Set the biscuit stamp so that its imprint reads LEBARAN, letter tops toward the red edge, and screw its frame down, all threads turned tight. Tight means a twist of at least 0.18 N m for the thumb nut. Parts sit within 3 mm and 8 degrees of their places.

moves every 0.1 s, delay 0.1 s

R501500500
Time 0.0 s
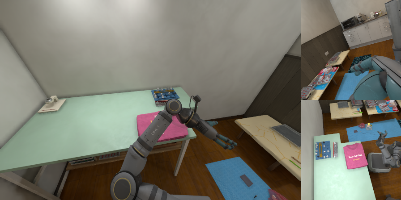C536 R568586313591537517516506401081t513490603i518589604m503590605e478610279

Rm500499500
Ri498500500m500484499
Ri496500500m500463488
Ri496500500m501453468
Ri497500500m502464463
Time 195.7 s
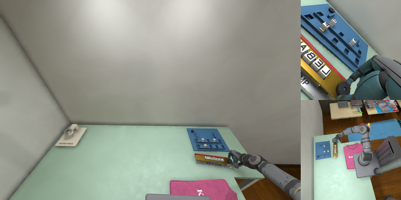C535 R632680340500600500514500599017t513518605i513556605m506538558e603588257

Rt489502500i511498500
Rt486506500i513494500
Rt490507500i509493500
Rt497509500i502492499
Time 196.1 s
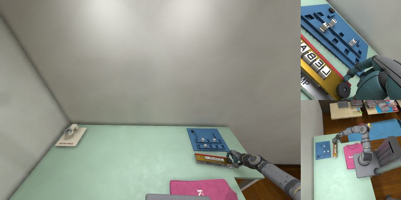C535 R633680340500600500514500599014t501519605i525554606m506538558e603588257

Rt506511499i496489497
Rt509513499i493488496
Rt510508500
Rt510507499i494491497
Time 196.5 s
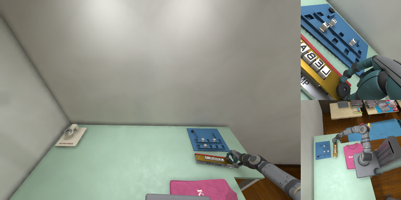C535 R633680340500600500514500599005t501526605i525548605m506538558e603588257

Ri494491496
Rt511508498i494491496
Rt511508498i493491496
Rt511509497
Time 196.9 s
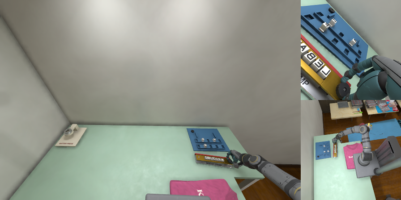C535 R633680340500600500514500599008t504523605i523550605m506538558e603588257

Rt511511497i494490496
Rt510512497
Rt509513497i497489496
Rt504500500i497501500
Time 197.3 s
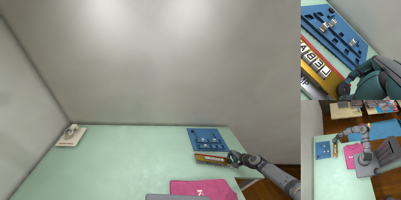C535 R633680340500600500514500599012t509520605i516552606m506538558e603588257

Rt503496499i498504499
Rt501496499i499505499
Rt497497500i503503500
Rt491500500i509500500
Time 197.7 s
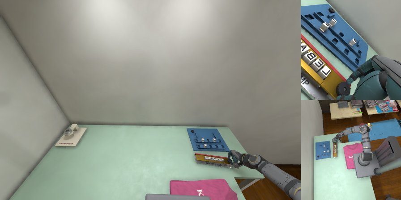C535 R633680340500600500514500599018t513517604i513557605m506538558e603588257

Rt487504500i513496500
Rt487507500i511494500
Rt494508500i505493500
Rt502511500i498490499
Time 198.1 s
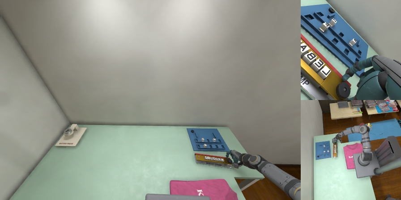C535 R633680340500600500514500599013t499520605i526553605m506538558e603588257

Rt509513499i494487497
Rt511508500i494490497
Rt510507499
Rt510507499i494491496
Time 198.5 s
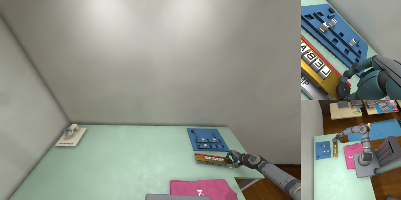C535 R633680340500600500514500599005t501526605i525548605m506538558e603588257

Rt510507498i494491496
Rt511508498i494491496
Rt511509497i494491495
Rt511510497i494490495
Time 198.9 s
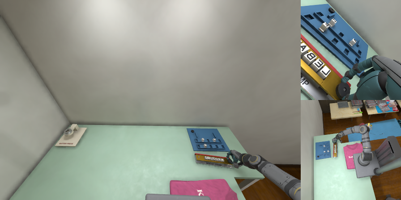C535 R633680340500600500514500599009t505523605i521550606m506538558e603588257

Rt511511497i495490496
Ri496489496
Rt504500500i496501500
Rt503498500i498503500
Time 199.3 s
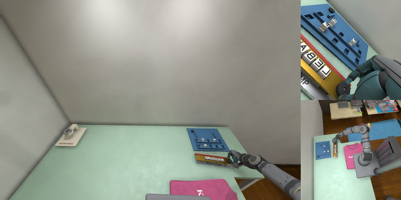C535 R633680340500600500514500599012t512520605i514553605m506538558e603588257

Rt501496500i499505500
Rt499497500i501503500
Rt493499500i507501500
Rt488502500i512497500
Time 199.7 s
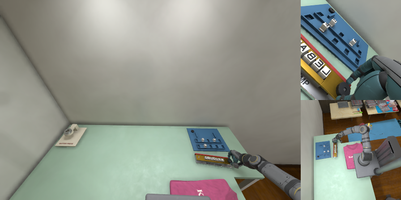C535 R633680340500600500514500599018t513517605i513557605m506538558e603588257

Rt486506500i513494500
Rt491507500i508493500
Rt499509500i501492499
Rt507512499i495489497
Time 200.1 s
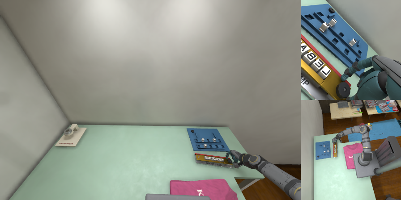C535 R633680340500600500514500599010t498522605i527551606m506538558e603588257

Rt510513498i493488496
Rt511507499i494491497
hold
Rt511507499i494491496
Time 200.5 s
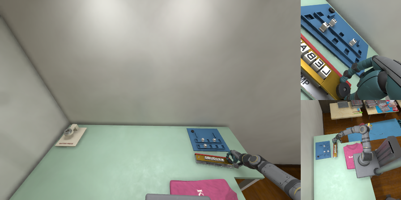C535 R633680340500600500514500599005t502525605i525549605m506538558e603588257

Rt510508498i493491496
Rt511509498
Rt511510497i494490495
Rt511511497i495490496
